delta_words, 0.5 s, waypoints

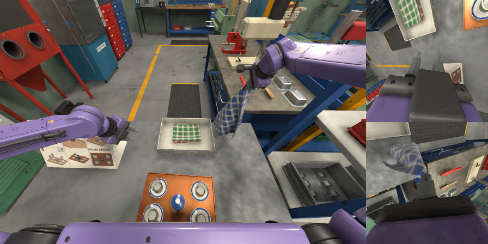R 310 337 501, 7 87 49, -5 -49 87, 3. L -226 449 306, 25 88 40, -46 47 -75, 33. Base. Head 0 50. Camera 1542, 0 77 64, 100 0 0

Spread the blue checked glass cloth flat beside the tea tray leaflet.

R left 56 up 121 near 5 tipaway 11 ccw 1 tipleft 1 open 2 L right 0 B500500500
